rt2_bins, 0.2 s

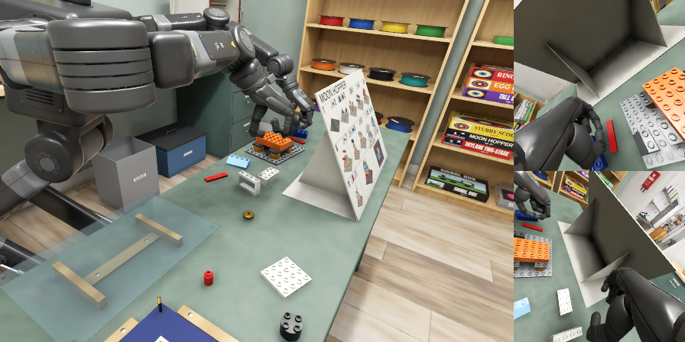R 532 -101 897, 1 -1 -100, 98 20 0, 24, tips 17 19 106, 16 74 108, 6 43 74, -10 40 66, -22 39 59. L 638 227 806, 0 0 -100, -88 47 0, 0, tips 18 -40 106, 20 -51 108, 6 -44 68, -10 -41 61, -21 -40 55. Base. Camera 492 -760 1173, 1 87 -49, 100 3 8

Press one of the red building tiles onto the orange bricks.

0 128 128 128 128 128 128 190 128 128 128 128 128 128 128 128 128 128 128 128 128 128 128 128 128 116 128 128 128 255 128 129 128 128 127 128 128 128 128 128 128 128 128 128 128 128 128 128
